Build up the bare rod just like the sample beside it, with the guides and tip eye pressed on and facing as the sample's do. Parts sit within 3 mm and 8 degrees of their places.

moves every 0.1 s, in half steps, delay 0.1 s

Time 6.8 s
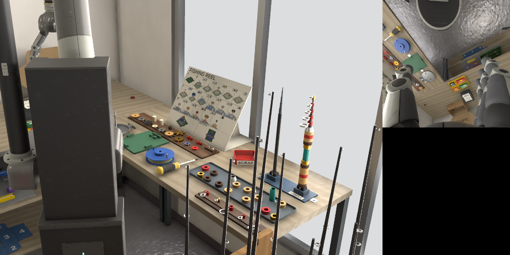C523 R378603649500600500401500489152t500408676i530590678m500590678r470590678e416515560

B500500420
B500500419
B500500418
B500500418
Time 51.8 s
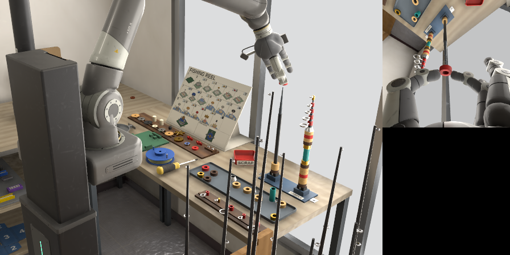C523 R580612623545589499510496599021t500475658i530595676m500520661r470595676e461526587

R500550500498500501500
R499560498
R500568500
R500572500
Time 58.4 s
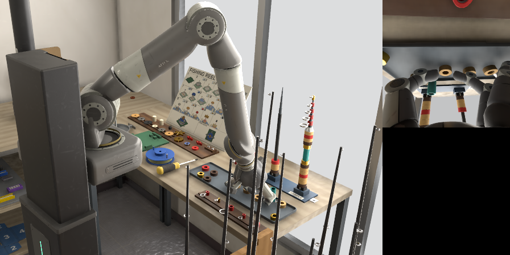C523 R560707587531589534437493578030t500472658i530623658m500525661r470625657e508552555

Rt500504499m500494499
Rt500498499m500499499
Rt500500499i500501499m500496498r500498501
Rt500502498i500497502m500493496r500494505
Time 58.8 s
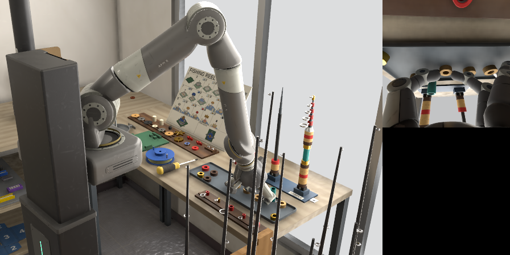C523 R560707587531589534437493578022t500475658i530623658m500520661r470625657e508552555

Rt500504498i500493506m500492496r500493506
R500490500i500491507r500492506
R500474500t500505498i500493506m500492497r500492506
R500454500i500494504r500492506
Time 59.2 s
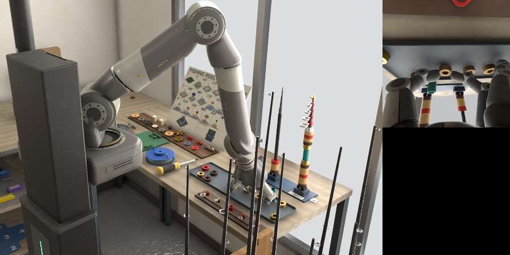C523 R560706587531589534437493578022t500474658i530614666m500520660r470617663e507552555

R500438504i500494504r500492505
R500434506i500496503r500492505e462460444
R503440507m500492496r500492505e466468453
R506448508r500492505e466468490
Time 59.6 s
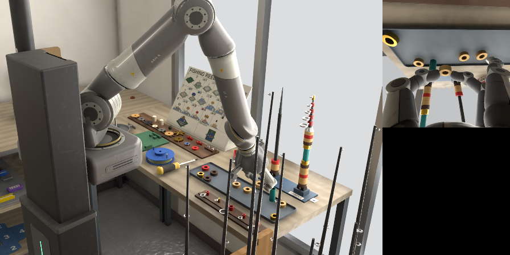C523 R560693588532589533437493578022t500474658i530605672m500519660r470607670e500543547

R503450514r500492505e463466532
R504438520r500492504e451458561
R505424524e441454567
R507416527e434458560
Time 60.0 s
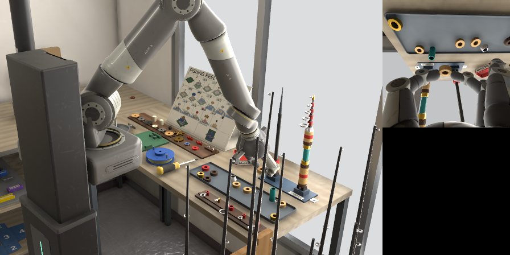C523 R561679591531589534437493577022t500474658i530607671m500519660r470598675e491535552

R508410531r500497501e432462550
R508406531498500501500e433466538
R508406531
R510406530
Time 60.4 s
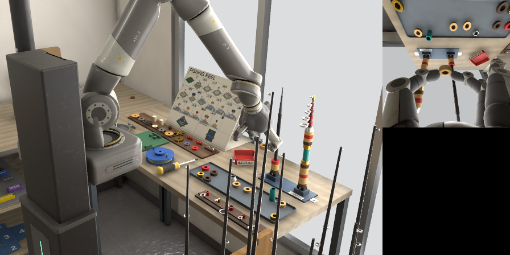C523 R563659598531589533437493577022t500474658i530607671m500519660r470594676e476526563

R511406532
R511406532
R511406532
R511406532
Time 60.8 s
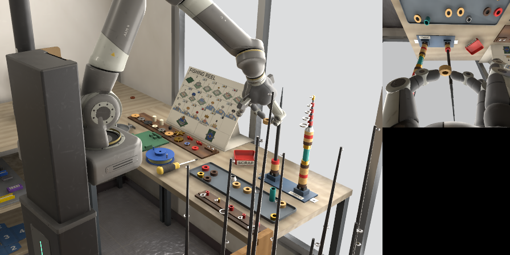C523 R565641604531589533437493577022t500474658i530607671m500519660r470594676e464521566

R511406532
R516412534
R526422541
R537442548
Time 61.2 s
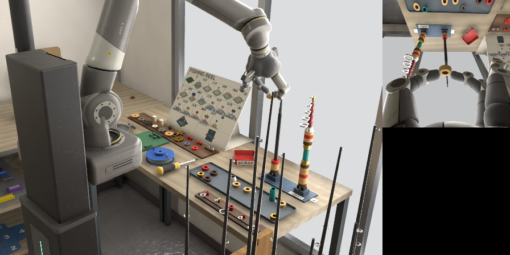C523 R568618612531589533437493577022t500474658i530607671m500519660r470594676e458519566

R546466550
R547488546
R539500536
R524502521
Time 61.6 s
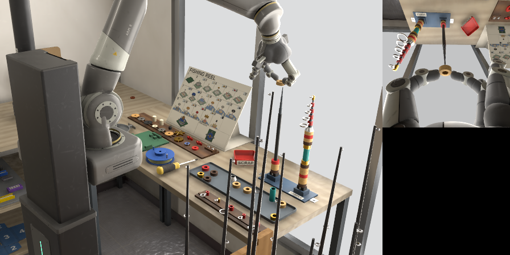C523 R577612621531589533437493577022t500474658i530607671m500519660r470594676e464522571

hold
hold
hold
hold
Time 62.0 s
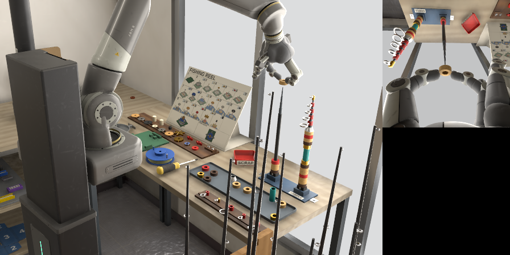C523 R580612624531589533437493577022t500474658i530607671m500519660r470594676e467524573

R500520500
R499540498
R500554500
R500560500
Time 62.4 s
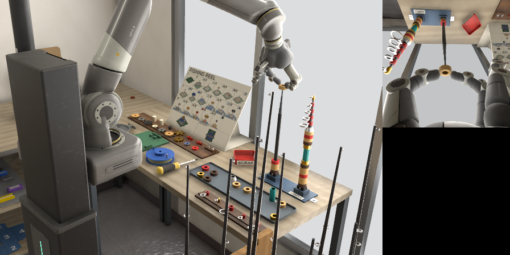C523 R580616623531589533437493577022t500474658i530607671m500519660r470594676e468524574

R500568500
R500574500
R500576500499500498500
R498578501e529516503
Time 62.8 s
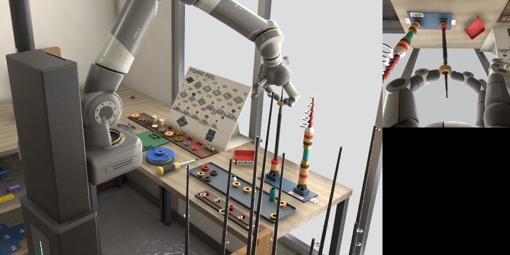C523 R580633623531589533437493577022t500474658i530607671m500519660r470594676e472527576

R497584499e536520503
R501590497
R500598500
R500602500
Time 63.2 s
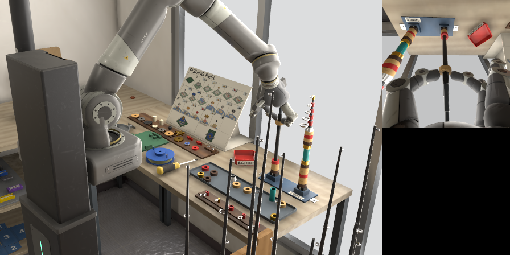C523 R580652623532589533437494577022t500474658i530607671m500519660r470594676e480532578

R499602498
R500600500
R500592500e559544485
R500580500e554542478
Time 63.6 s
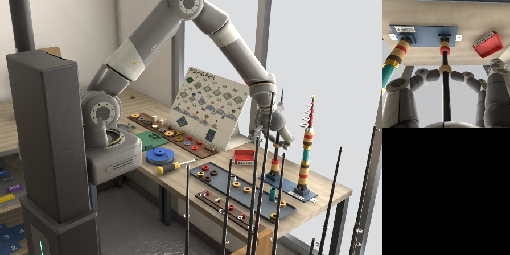C523 R580672623531589533437494577022t500474658i530607671m500519660r470594676e492541579

R502556499502500499500e539532484
R498536501
R498516501
hold
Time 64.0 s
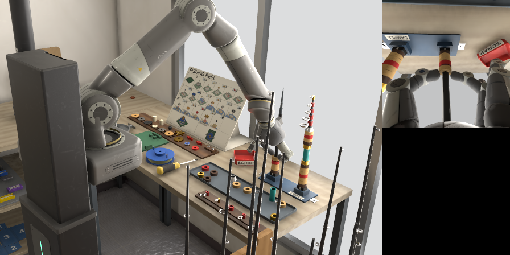C523 R580687624531589533437493577022t500474658i530607671m500519660r470594676e501548576

hold
hold
R500500500t500504498m500494498
Rt500501499m500498499
Rt500499500m500501500
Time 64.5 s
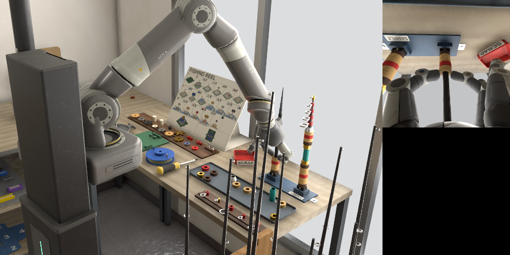C523 R580687623532589533437493577022t500474658i530607671m500519660r470594676e501548575

Rt500497500m500502500
Rt500496500m500504500
Rt500495500i500501499m500506500r500502499
Rt500498500i500508494r500515492
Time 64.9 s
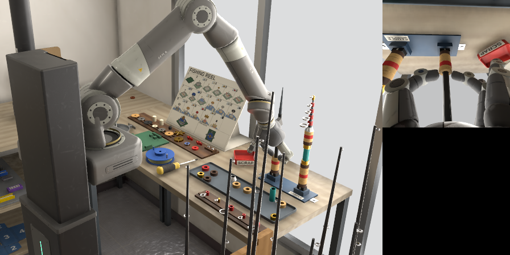C523 R580687623532589533437493577027t500472658i530607671m500522661r470594676e501548575

Ri500511492r500517491
Rt500501500i500511492r500517490
Rr500516489
Rt500501500i500509492r500514490
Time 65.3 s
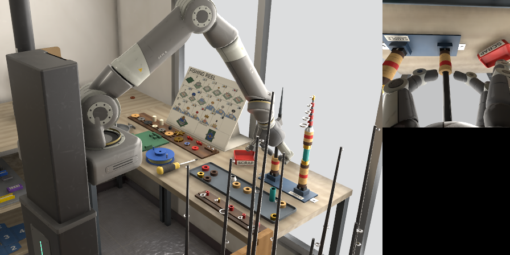C523 R580687623532589533437493577032t500470658i530615666m500526660r470610668e501548575

Ri500507494r500511492
R497498497i500507494r500506495
R481494486
R464488469
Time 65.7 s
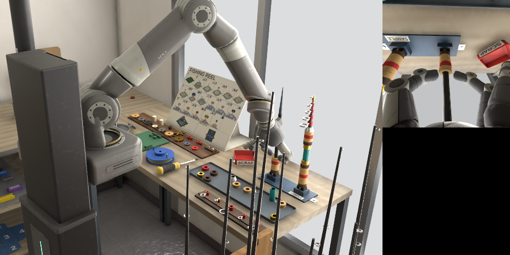C523 R579686623532589533437494577031t500471658i530624658m500526660r470623658e501548575

R444490452r500502498
R433496441r500503497
R436510444
R446524453
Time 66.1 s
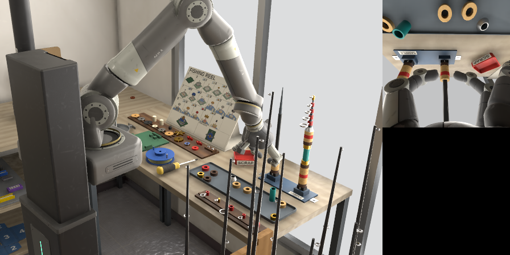C523 R567685612532589533437494578031t500471658i530625657m500526660r470622659e498542563

R450532458
R452540457501500502500
R455546458
R466550471
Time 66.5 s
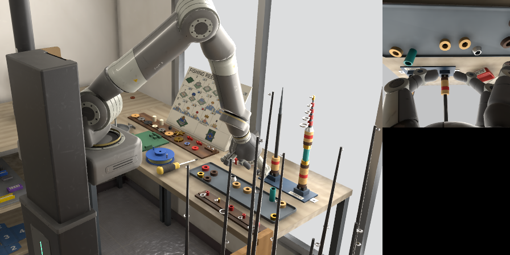C523 R555693603532589533437494578031t500471658i530625657m500526660r470622659e502546541

R481548486
R491534495
hold
R500502500
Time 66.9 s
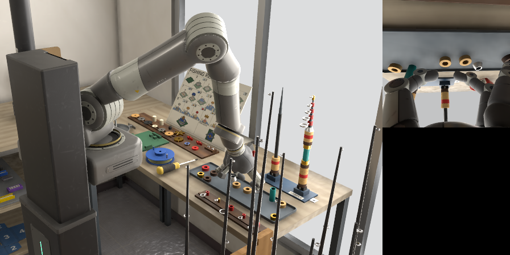C523 R552701600532589533437493577031t500471658i530625657m500526660r470622659e507556528

hold
hold
hold
R499512498
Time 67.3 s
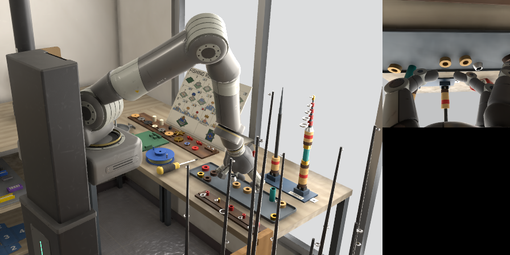C523 R552701600532589533437493577031t500471658i530625657m500526660r470622659e508557528

R500526500
R500530500
R500524500
R500514500
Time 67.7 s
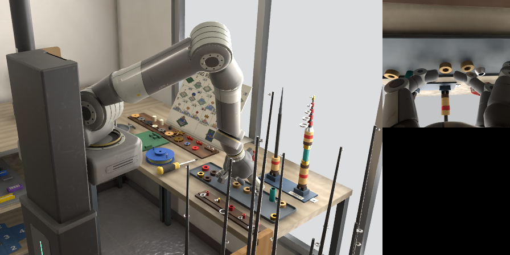C523 R552706600531589533437493577031t500471658i530625657m500526660r470622659e510562526

hold
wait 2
Rt500505500m500494500r500502498
hold
Rt500505500
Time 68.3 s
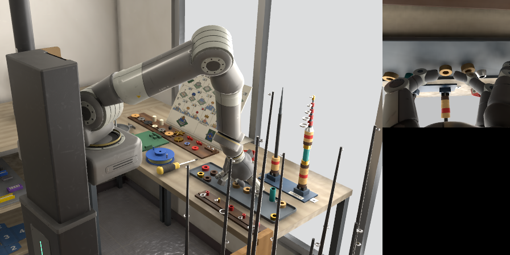C523 R552707600532589533437493577031t500471658i530625657m500526660r470622659e511564525

Rt500504500m500494500r500503497
Rt500498500m500499499
Rt500499499i500499501m500496498r500503498
Rt500502498i500496504m500493496r500499500
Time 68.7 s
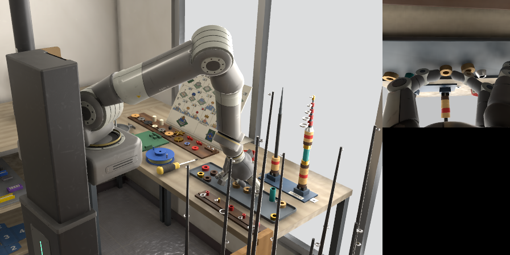C523 R552707600532589533437493577022t500475659i530625657m500521661r470621660e511564525

Rt500504497i500491507m500493496r500495504
R500490500i500491508r500492506
R500472500t500506498i500492506m500492497r500492506
R500448500i500492506r500492506
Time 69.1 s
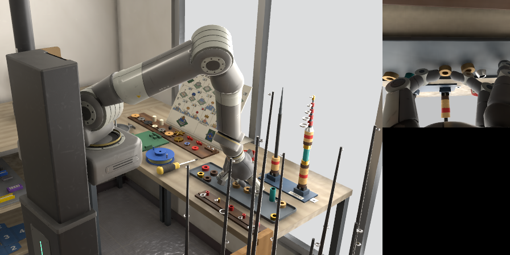C523 R552707600531589533437493577022t500474658i530619662m500520660r470619662e511563525

R502430504i500492505r500492505
R504418505i500492505r500492505
R508412510i500492505r500492505
R511414511i500492505m500491496r500492505
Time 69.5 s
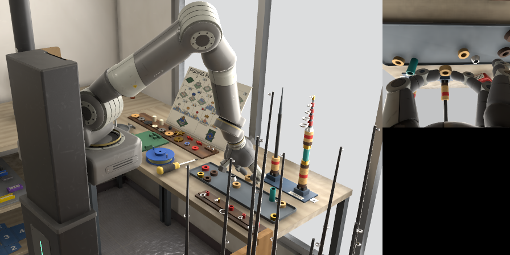C523 R552695600532589533437493577022t500475658i530609669m500520661r470609669e502548532

R512426513i500492504r500492505
R514436514
R515438511
R513430512t500505497i500496502r500499500
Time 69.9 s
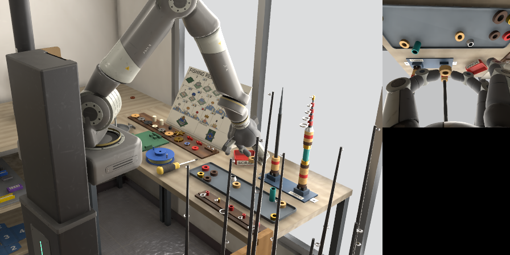C523 R555676603532589534437493577022t500475658i530599674m500520661r470599675e486532552

R514418514
R518408517
R520402518r500498501
R522398517
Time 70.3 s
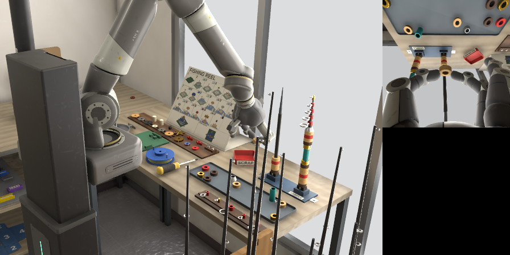C523 R558658606532589534437493577022t500475658i530596676m500520661r470598675e472524564

R522396517
R520398518
R520398518
R526400522
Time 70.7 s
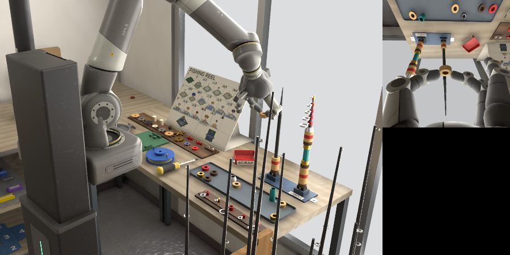C523 R563635610532589533437493577022t500475658i530595676m500520661r470596676e461520565

R533406528e497500497
R540428535
R552454543
R553478545
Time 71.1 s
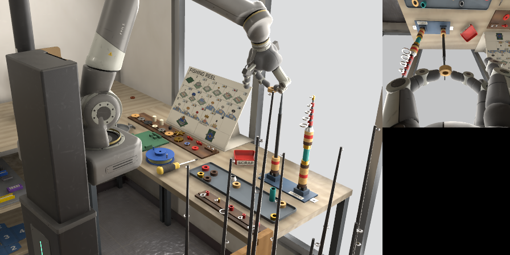C523 R570614615532589533437493578022t500475658i530595676m500520661r470596676e459520565

R546494538
R530500525
hold
hold
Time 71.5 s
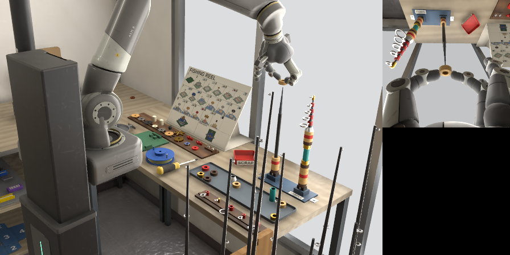C523 R580612623531589533437493578022t500475658i530595676m500520661r470596676e468524570

hold
hold
R500520500
R500540500
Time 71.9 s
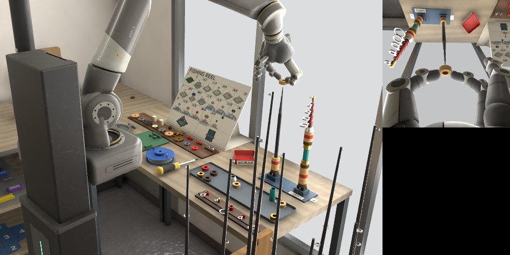C523 R580612623531589533437493578022t500475658i530595676m500520661r470596676e468524570

R500552500
R500556500
R499564498
R499572498
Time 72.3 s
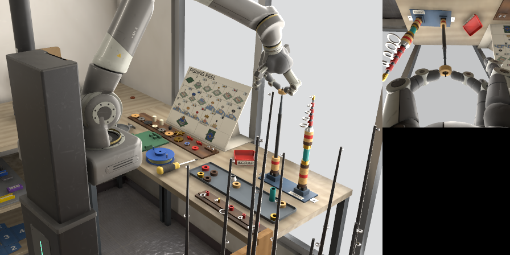C523 R580621623531589533437493577022t500475658i530595676m500520661r470596676e470525572

R500574500e529514503
R500576500
R500578500
R499584503
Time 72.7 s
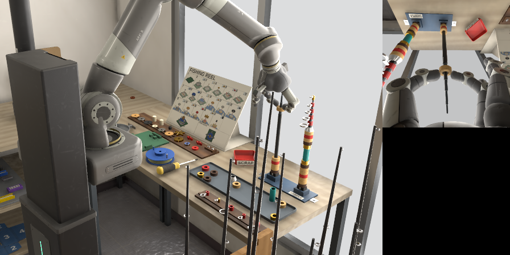C523 R580636623531589533437493577022t500475658i530595676m500520661r470596676e477528573

R500594500
R501598497
R500600500e554538495
R498598501
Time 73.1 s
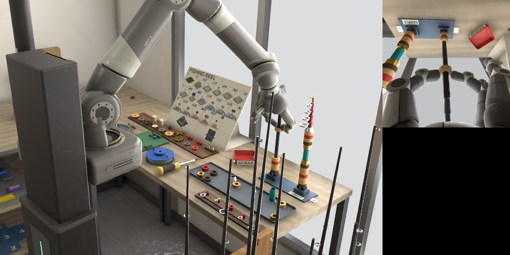C523 R580659623531589533437493577022t500475658i530595676m500520661r470596676e486535575

R500588500
R500576500
R500554500
R499534498
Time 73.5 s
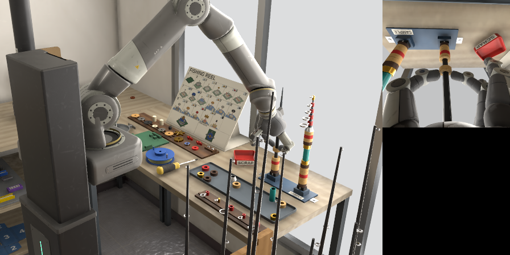C523 R580679624531589533437493577022t500475658i530595676m500520661r470596676e497544574

R498516501
hold
hold
Rt500504498m500494497
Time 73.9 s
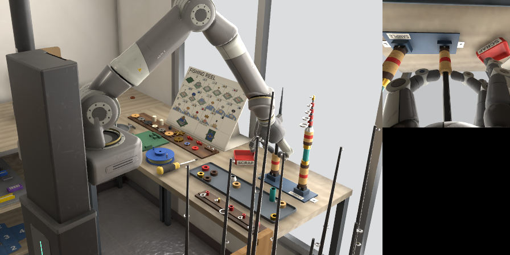C523 R580684623532589533437493577022t500475658i530595676m500520661r470596676e500547573

Rt500501499m500498499
Rt500499500m500501500
Rt500498500m500502500
Rt500496500m500504500
Ri500510495m500506500r500510495
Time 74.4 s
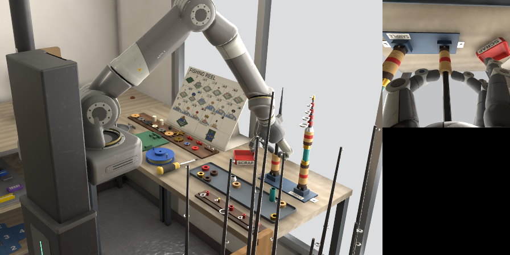C523 R580683623532589533437493577024t500474658i530595676m500521661r470596676e500547573

Rt500498500i500517491r500517490
Ri500521487r500517490
Ri500519487r500515490
Ri500513489r500513490
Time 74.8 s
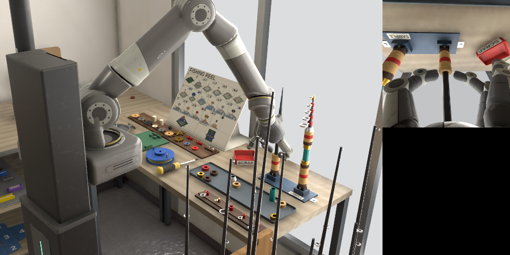C523 R580683623532589533437493577031t500471658i530612667m500526661r470612667e500547573

Ri500509493m500500499r500510492
Ri500505496r500507494
R497498497
R483494485i500501499
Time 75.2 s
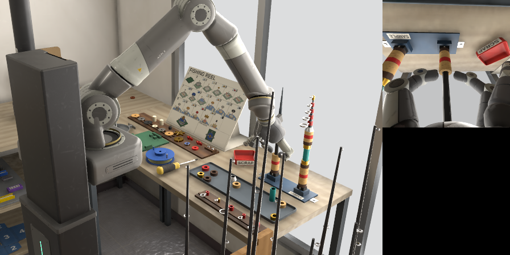C523 R580683623532589533437493577031t500471658i530624657m500526660r470624658e500547573

R465490473r500501499
R444488464500496500500
R427490465500490500500i500503498
R419502486501478502500
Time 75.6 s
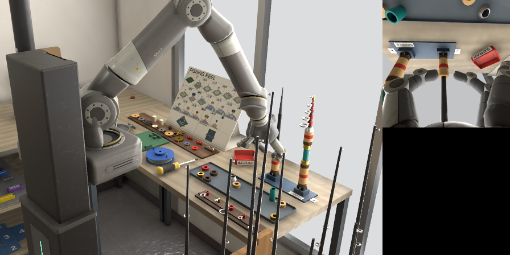C523 R572682619531589534436493577031t500471658i530622659m500526660r470624658e497542567

R416516511501468502500i500502498
R417524525500464500500
R419526529500464500500
R419524529501466502500
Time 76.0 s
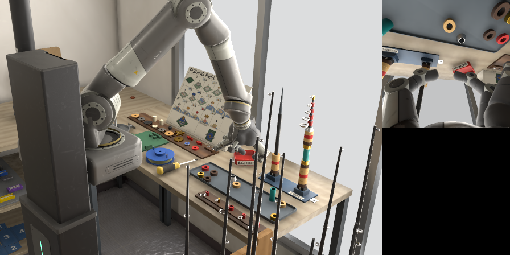C523 R554684619524589539422494562031t500471658i530625657m500526660r470623658e497540556

R421524528501466502500
R421526528501464502500
R423526527501464502500
R431534526500468500500
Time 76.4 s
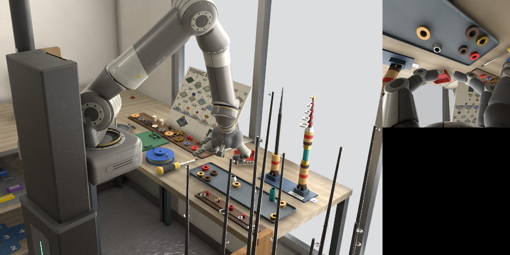C523 R536690626512589544408493539031t500471658i530625657m500526660r470623658e501544552

R440544522500472500500
R462546513501482502500
R483538507
R496522502
